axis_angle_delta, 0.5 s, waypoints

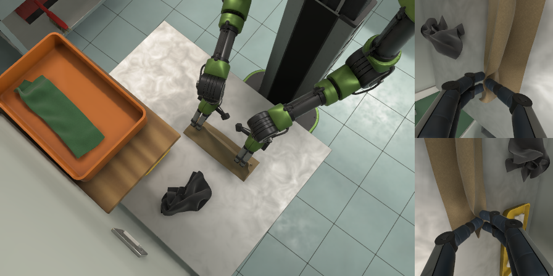R 437 -97 885, 56 0 -83, 82 5 56, 0, tips 0 -10 145, 12 1 146, -12 3 146. L 435 107 888, 56 0 -83, -83 0 -56, 0, tips 0 11 146, 12 -6 148, -12 -5 147. Base. Camera 729 210 2141, -21 -19 -96, -66 75 0

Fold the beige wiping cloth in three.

right position: -2.8 0.0 -3.0; rotation: 0.03 -1.00 -0.01 6.1; thumb: 0.0 2.4 -1.3; index: 0.0 -1.9 -1.0; middle: 0.0 -1.7 -0.9
left position: -2.9 0.0 -3.2; rotation: 0.01 -1.00 -0.02 6.0; gripper: 0.0; thumb: 0.0 -2.7 -1.5; index: 0.0 2.1 -1.1; middle: 0.0 2.0 -1.1
base: 0.0 0.0 0.0
